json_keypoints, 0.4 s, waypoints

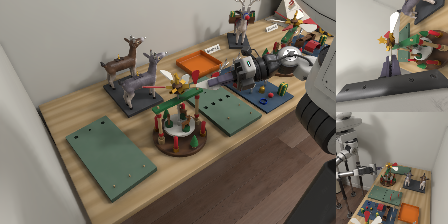R 574 60 235, 24 93 -26, 39 -34 -86, 3. Base. Camera 43 370 679, 71 -22 -67, -33 -94 -4
{"arm": {"points": [546.0, -52.0, 266.6, 569.9, 64.1, 244.8, 578.8, 56.3, 225.0]}, "base": [0.0, 0.0, 0.000]}

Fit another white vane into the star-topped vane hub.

{"arm": {"points": [548.8, -46.6, 265.5, 573.4, 69.0, 242.4, 581.1, 62.2, 225.2]}, "base": [0.0, 0.1, 0.000]}
